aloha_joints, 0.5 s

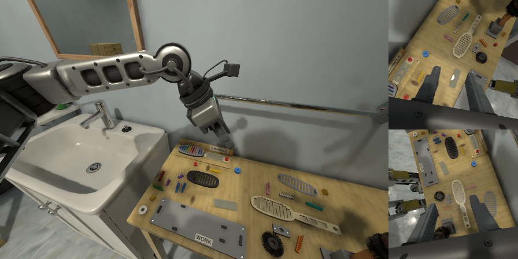R joints 137 73 -108 104 -48 90 -40, 377 -269 1124, 11 50 -86, 98 -20 0, 52. L joints 101 36 -84 111 -75 63 -4, 407 -6 1034, 11 -56 -82, -98 -18 0, 41. Torso joints 356. Base. Camera 126 19 1246, 80 17 -58, 21 -98 0
[1.762, 0.634, -1.470, 1.936, -1.312, 1.103, -0.068, 0.37, 2.392, 1.273, -1.877, 1.816, -0.845, 1.577, -0.707, 0.47, 0.356, 0.000, 0.000, 0.000]

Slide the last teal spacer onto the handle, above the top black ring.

[1.762, 0.633, -1.470, 1.936, -1.312, 1.103, -0.067, 0.37, 2.411, 1.423, -1.850, 1.743, -1.017, 1.613, -0.543, 0.47, 0.356, 0.000, 0.000, 0.000]
